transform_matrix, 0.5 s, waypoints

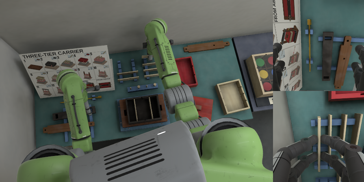R 587 -145 80, 0 0 -100, -100 2 0, 1, tips 18 -7 147, 18 10 147, -18 10 146, -18 -8 146. L 392 210 145, 0 0 -100, -100 0 0, 126, tips 18 74 147, 18 -74 147, -18 -74 147, -18 74 147. Base. Camera 94 4 1235, 26 -3 -96, -15 -99 -1
right matrix: -0.020 -1.000 0.001 0.587 -1.000 0.020 -0.001 -0.145 0.001 -0.001 -1.000 0.080; gripper: 0.001; thumb: 0.018 -0.007 0.147; index: 0.018 0.010 0.147; middle: -0.018 0.010 0.146; ring: -0.018 -0.008 0.146
left matrix: 0.003 -1.000 0.000 0.392 -1.000 -0.003 0.001 0.210 -0.001 0.000 -1.000 0.145; gripper: 0.126; thumb: 0.018 0.074 0.147; index: 0.018 -0.074 0.147; middle: -0.018 -0.074 0.147; ring: -0.018 0.074 0.147
base: 0.000 0.000 0.000

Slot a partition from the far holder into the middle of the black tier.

right matrix: -0.458 -0.889 -0.008 0.508 -0.889 0.458 0.007 -0.133 -0.003 0.010 -1.000 0.130; gripper: 0.000; thumb: 0.019 0.005 0.142; index: 0.018 -0.007 0.139; middle: -0.018 -0.006 0.140; ring: -0.018 0.007 0.139
left matrix: 0.003 -1.000 0.001 0.391 -1.000 -0.003 0.002 0.209 -0.002 -0.001 -1.000 0.145
base: -0.001 0.000 0.000
